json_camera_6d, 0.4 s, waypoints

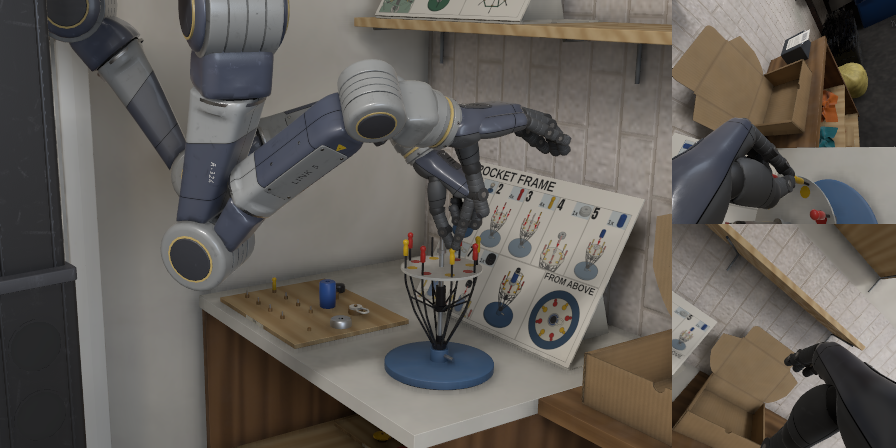R 216 -57 1146, 50 73 47, 72 -65 24, 96, tips 15 -12 123, 21 106 124, 4 106 125, -13 107 122, -28 104 102. L 177 26 1427, 1 97 23, -91 -9 41, 0, tips 14 -41 124, 17 -50 125, 6 -44 71, -10 -40 63, -21 -40 57. Base. Camera 597, 0 -97 -24
{"right": {"position": [0.216, -0.057, 1.146], "rotation": [-0.482, -0.211, 0.851, 0.717, -0.654, 0.244], "gripper": 0.096, "thumb": [0.015, -0.012, 0.123], "index": [0.021, 0.106, 0.124], "middle": [0.004, 0.106, 0.125], "ring": [-0.013, 0.107, 0.122], "little": [-0.028, 0.104, 0.102]}, "left": {"position": [0.177, 0.026, 1.427], "rotation": [-0.415, 0.216, -0.884, -0.910, -0.088, 0.406], "gripper": 0.000, "thumb": [0.014, -0.041, 0.124], "index": [0.017, -0.050, 0.125], "middle": [0.006, -0.044, 0.071], "ring": [-0.010, -0.040, 0.063], "little": [-0.021, -0.040, 0.057]}, "base": [0.000, 0.000, 0.000]}

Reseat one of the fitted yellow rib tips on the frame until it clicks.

{"right": {"position": [0.217, -0.057, 1.146], "rotation": [-0.482, -0.210, 0.851, 0.716, -0.654, 0.244], "gripper": 0.096, "thumb": [0.015, -0.012, 0.123], "index": [0.021, 0.106, 0.124], "middle": [0.004, 0.106, 0.125], "ring": [-0.013, 0.107, 0.122], "little": [-0.028, 0.104, 0.102]}, "left": {"position": [0.149, -0.001, 1.440], "rotation": [-0.361, 0.225, -0.905, -0.932, -0.084, 0.351], "gripper": 0.000, "thumb": [0.015, -0.040, 0.123], "index": [0.017, -0.052, 0.125], "middle": [0.006, -0.044, 0.071], "ring": [-0.010, -0.040, 0.064], "little": [-0.021, -0.040, 0.058]}, "base": [0.000, 0.000, 0.000]}
